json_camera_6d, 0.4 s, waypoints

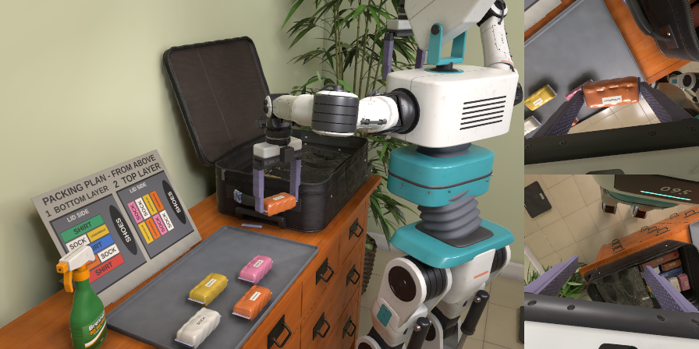R 445 -318 1529, 0 94 35, -86 18 -48, 128. L 40 72 1289, 0 94 35, 77 -22 60, 111. Base. Camera 687, 0 -94 -35
{"right": {"position": [0.445, -0.318, 1.529], "rotation": [0.511, 0.300, -0.805, -0.859, 0.178, -0.479], "gripper": 0.128}, "left": {"position": [0.040, 0.072, 1.289], "rotation": [-0.637, -0.269, 0.722, 0.771, -0.217, 0.599], "gripper": 0.111}, "base": [0.000, 0.000, 0.000]}

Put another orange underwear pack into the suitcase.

{"right": {"position": [0.445, -0.318, 1.529], "rotation": [0.511, 0.299, -0.806, -0.860, 0.177, -0.479], "gripper": 0.128}, "left": {"position": [0.040, -0.012, 1.406], "rotation": [-0.269, -0.340, 0.901, 0.963, -0.094, 0.252], "gripper": 0.102}, "base": [0.000, 0.000, 0.000]}
